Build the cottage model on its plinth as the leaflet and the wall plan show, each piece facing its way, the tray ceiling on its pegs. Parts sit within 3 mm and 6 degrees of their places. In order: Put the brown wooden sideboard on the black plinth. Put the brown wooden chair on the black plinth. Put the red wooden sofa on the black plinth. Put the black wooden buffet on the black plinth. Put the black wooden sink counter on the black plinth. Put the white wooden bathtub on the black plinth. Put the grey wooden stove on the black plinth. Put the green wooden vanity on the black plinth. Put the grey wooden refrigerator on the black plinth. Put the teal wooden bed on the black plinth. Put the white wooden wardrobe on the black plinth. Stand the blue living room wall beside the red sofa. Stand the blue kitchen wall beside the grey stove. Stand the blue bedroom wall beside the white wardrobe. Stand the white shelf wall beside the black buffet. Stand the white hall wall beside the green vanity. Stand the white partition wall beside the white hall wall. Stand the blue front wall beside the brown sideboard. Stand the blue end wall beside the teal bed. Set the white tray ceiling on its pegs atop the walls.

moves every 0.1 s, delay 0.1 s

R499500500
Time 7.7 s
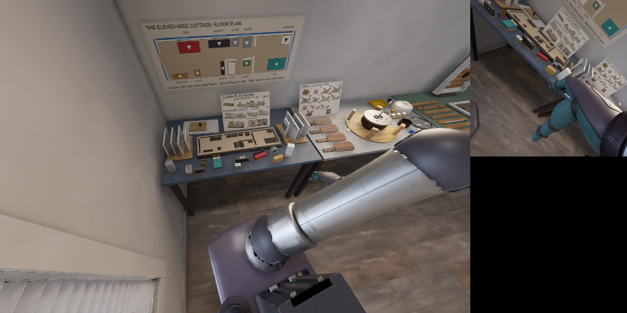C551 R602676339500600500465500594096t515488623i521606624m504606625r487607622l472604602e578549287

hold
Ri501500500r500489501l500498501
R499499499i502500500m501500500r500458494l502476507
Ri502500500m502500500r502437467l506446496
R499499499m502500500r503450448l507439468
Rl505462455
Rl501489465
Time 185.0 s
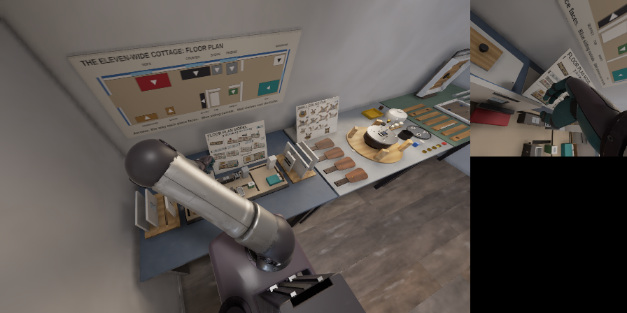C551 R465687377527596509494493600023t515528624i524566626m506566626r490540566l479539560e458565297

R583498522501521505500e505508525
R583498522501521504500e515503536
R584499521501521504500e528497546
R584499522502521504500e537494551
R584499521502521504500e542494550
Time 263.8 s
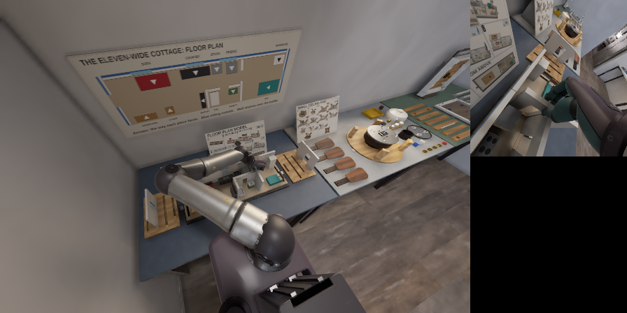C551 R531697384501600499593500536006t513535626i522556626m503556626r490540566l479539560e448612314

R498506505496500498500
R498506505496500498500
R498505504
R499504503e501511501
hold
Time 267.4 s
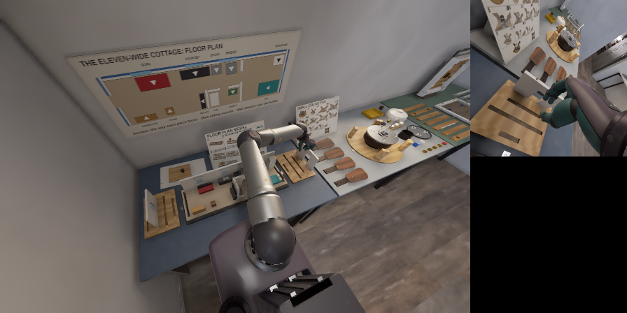C551 R615690419500600498593500535023t515528625i524566626m506566626r490540566l479539560e519615358

R542503515502500500500
R527504510
hold
R505501502501500500500
hold
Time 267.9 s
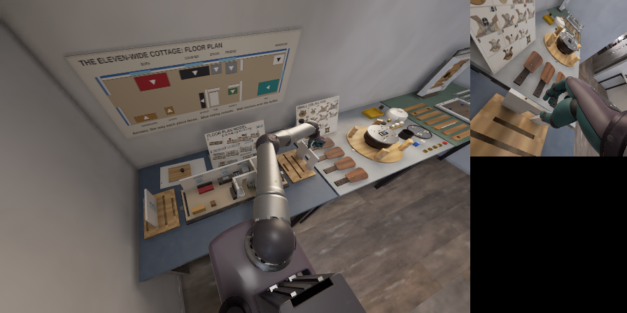C551 R626691423500600500594500535023t515528625i524566626m506566626r490540566l479539560e532619358

hold
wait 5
R498498498
hold
hold
R499499499
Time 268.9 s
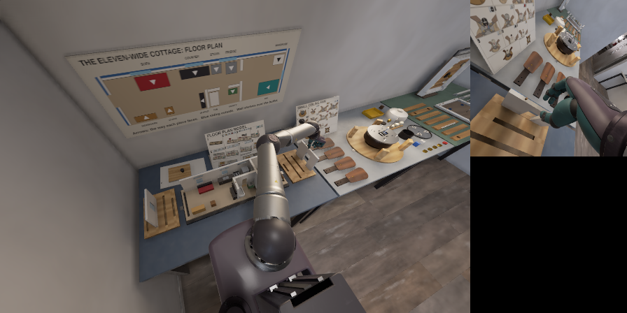C551 R626692423500600500594500535023t515528625i524566626m506566626r490540566l479539560e533619358

hold
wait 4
R500505498
R500513498
R500521498
R500525499
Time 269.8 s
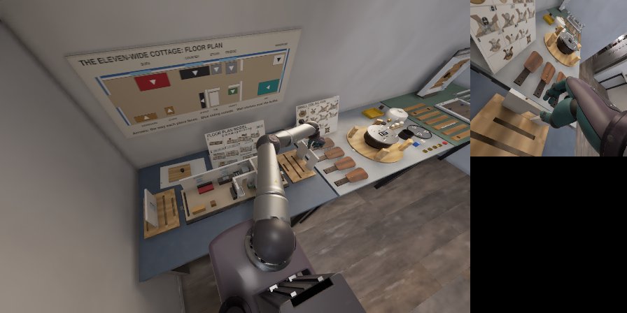C551 R626693423500600500593500535023t515528625i524566626m506566626r490540566l479539560e533620358

R499523499
R499519499
R500511498
hold
hold
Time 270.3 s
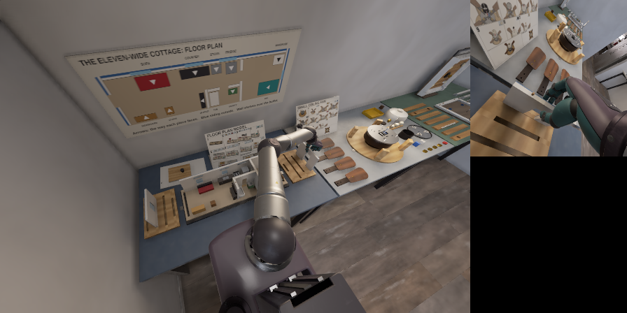C551 R626702423500600500594500535023t515528625i524566626m506566626r490540566l479539560e535625357

R499500499
hold
hold
Rt501508500i497493500m498493500
Rt501511500i498494500m498491500
Ri499493500m498491499
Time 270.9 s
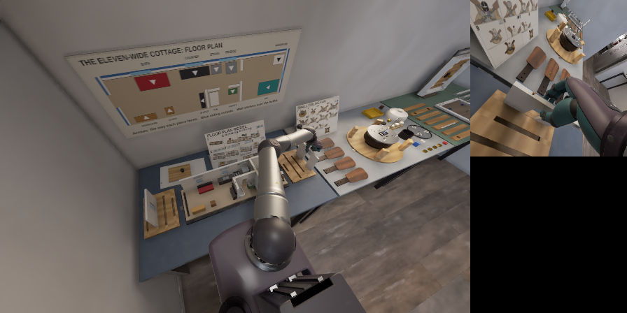C551 R626702423500600500594500535016t515532625i522563626m505562626r490540566l479539560e535625357

Ri499491498m499491497
Rt500508498m500488495
Rt500513496i499489496m501488494
Rt501518494i499488496m501487493
Rt501522493m501487493
Rt501526491i500488495m501487492
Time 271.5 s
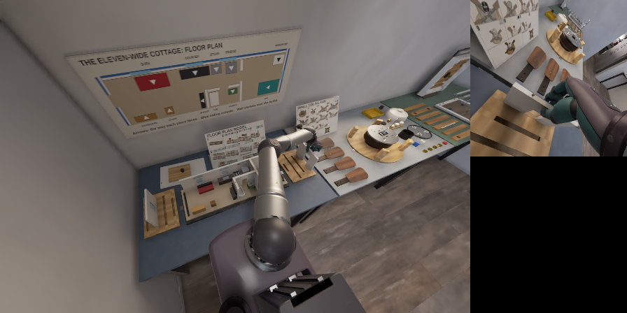C551 R626702423500600500593500536007t515533626i521555625m503555625r490540566l479539560e535625357

Rt501527490i500486494
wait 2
R500494498
R500487498
R499476498
R499464499e493482502
